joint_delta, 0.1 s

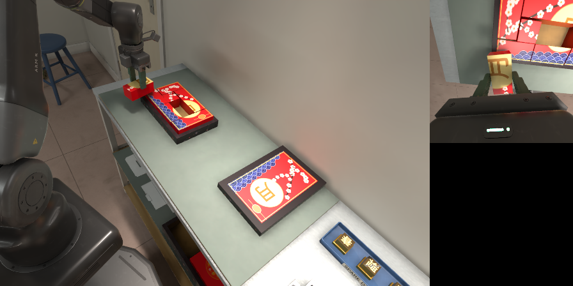R joints -30 47 77 0 57 37, 569 224 127, 0 0 -100, -12 -99 0, 48. Torso joints 479. Camera 54 -410 668, 60 33 -73, 57 -82 9

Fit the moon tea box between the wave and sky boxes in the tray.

R529499503494499661497
